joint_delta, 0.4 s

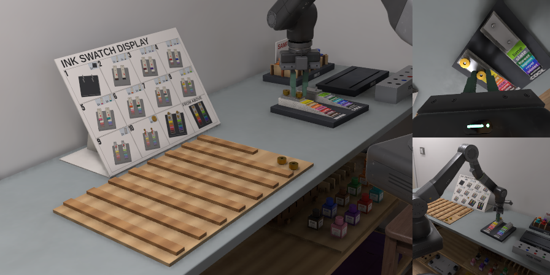R joints 0 58 72 0 50 29, 642 -61 65, 0 0 -100, -48 -88 0, 21. Torso joints 466. Base. Camera -626 911 566, 82 -43 -37, -48 -88 -4

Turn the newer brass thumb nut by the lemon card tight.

R500501500500500982479 B500500500
